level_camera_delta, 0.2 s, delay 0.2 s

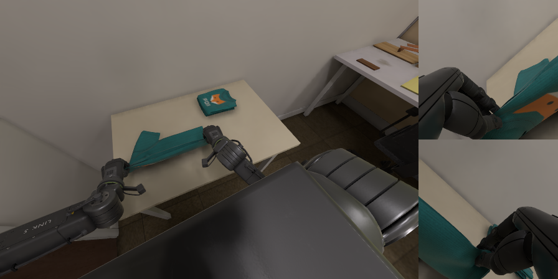R -11 502 332, -17 91 39, -37 -42 83, 0, tips 13 32 105, 19 43 106, 4 43 107, -10 38 102, -23 40 92. L -310 505 200, -17 91 38, 37 42 -83, 1, tips 13 -30 105, 19 -44 106, 4 -44 106, -11 -39 102, -23 -40 92. Base. Camera 598, 0 84 54, 100 0 0

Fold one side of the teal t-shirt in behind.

R509521482t504535479i496477488m500488493r500500500l500500500 L508521483500500500499t504466480i497522489m500511494r500500500l500500500 B500500500
